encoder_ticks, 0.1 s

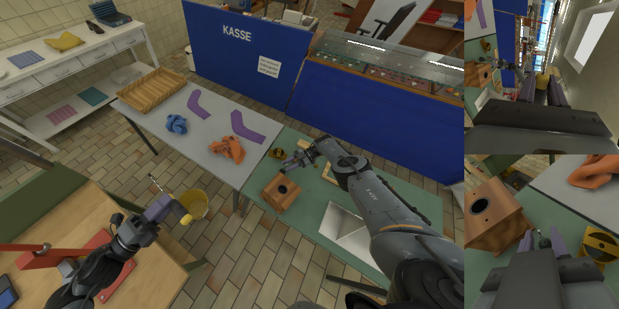R joints 53 43 -110 18 -35 84 11, 465 -481 86, 13 81 -58, 99 -17 0, 36. L joints 41 73 -78 133 16 13 -33, 408 84 430, 42 -90 9, -3 8 100, 27. Torso joints 576. Base. Camera 222 -29 875, 48 -22 -85, -42 -91 0
2656,2541,801,2251,1647,3006,2173,36,2515,2881,1166,3560,2228,2196,1678,27,576,0,0,2048

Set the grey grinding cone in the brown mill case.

2648,2533,804,2240,1665,3006,2187,36,2515,2881,1166,3559,2229,2196,1678,0,576,0,0,2048
